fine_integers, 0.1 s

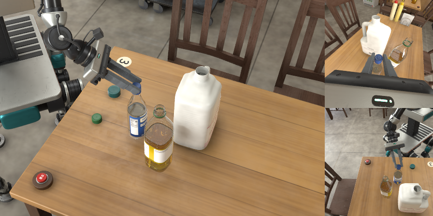R 588 368 240, 36 70 -62, 89 -45 0, 31. Camera 1453 68 1205, -59 27 -76, 39 92 2
58822,36816,24045,-21132,-13021,-10255,3063

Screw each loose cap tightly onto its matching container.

58694,36734,23757,-22958,-11016,-10954,4
